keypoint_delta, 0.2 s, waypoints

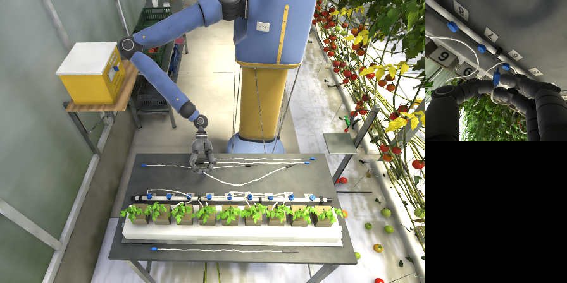R -93 1137 746, 2 59 -80, 84 42 33, 3, tips 0 -15 158, 15 15 160, -15 5 160. Base. Camera 2056, -3 77 64, 100 4 0

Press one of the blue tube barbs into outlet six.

R509510489507480487501474481t500505497i500494497m500495497 B500500500
